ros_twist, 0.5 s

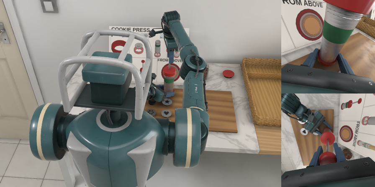R 646 -166 237, 1 -2 -100, 98 18 0, 35. L 638 -159 34, 63 -65 -43, -72 -70 1, 59. Base. Camera -584 -138 1133, 73 7 -68, 8 -100 -2

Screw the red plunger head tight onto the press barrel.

right_twist: {linear: {x: -0.008, y: -0.002, z: -0.005}, angular: {x: 0.00, y: 0.01, z: 0.00}}
right_gripper: {position: 0.024}
left_twist: {linear: {x: 0.000, y: 0.000, z: 0.000}, angular: {x: 0.00, y: 0.00, z: 0.00}}
left_gripper: {position: 0.049}
cmd_vel: {linear: {x: 0.000, y: 0.000}, angular: {z: 0.000}}
